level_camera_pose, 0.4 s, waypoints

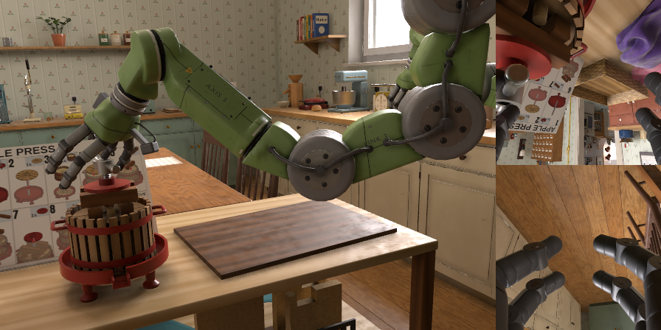R 499 132 1365, -6 91 41, -99 0 -15, 26, tips 19 -21 146, 18 21 146, -18 21 147, -18 -21 146. L -297 148 748, -62 74 27, -40 0 -92, 117, tips 19 65 146, 18 -69 145, -18 -64 147, -18 64 147. Base. Camera 413, -1 21 98, 100 4 0
R625533591494591541401500485026t500500500i500500500m500500500r500500500 L426537437438574527460500408117t500500500i500500500m500500500r500500500 B500500500

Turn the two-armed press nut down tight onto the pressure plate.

R624533591494591541401500485026t500500501i500501501 L410537436439574527460500408111t500499500i500507502
